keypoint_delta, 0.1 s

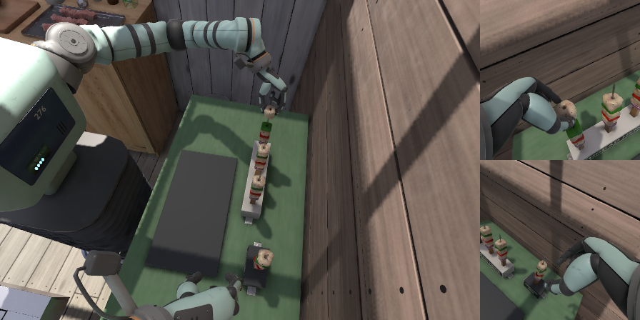R -18 377 22, -1 91 42, 100 0 1, 19, tips 13 17 104, 13 62 105, 5 36 62. L 114 494 455, -8 89 -45, -98 0 18, 13, tips 14 -22 104, 13 -56 105, 5 -38 52. Base. Camera 751, 5 86 51, 100 -6 0

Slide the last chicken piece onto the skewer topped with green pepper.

R501500500495501500504501500t500500500i500500500m500500499 L501532499512501499487501504t500482495i503517494m500500501 B500500500
